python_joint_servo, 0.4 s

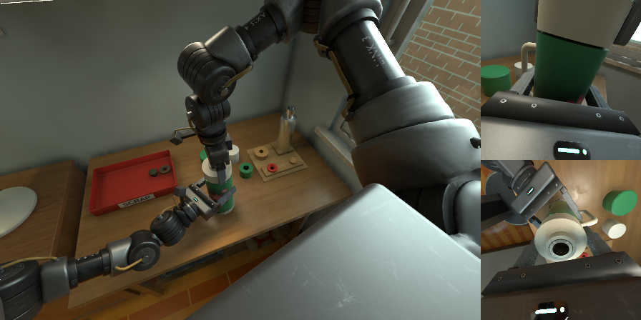R joints 117 22 -120 122 -61 11 -73, 445 -171 214, 0 0 -100, 98 -19 0, 83. L joints 56 11 -112 92 31 -4 -125, 449 -184 129, 26 -97 0, -97 -26 0, 83. Torso joints 747. Base. Camera 115 -41 660, 55 -35 -76, -54 -84 0
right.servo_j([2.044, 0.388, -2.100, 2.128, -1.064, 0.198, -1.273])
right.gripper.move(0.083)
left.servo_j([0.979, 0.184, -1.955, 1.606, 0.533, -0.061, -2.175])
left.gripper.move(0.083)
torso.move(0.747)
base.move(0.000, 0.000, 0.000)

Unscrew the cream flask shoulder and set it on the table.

right.servo_j([2.062, 0.381, -2.132, 2.131, -1.029, 0.197, -2.185])
right.gripper.move(0.073)
left.servo_j([0.974, 0.181, -1.957, 1.595, 0.531, -0.057, -2.169])
left.gripper.move(0.073)
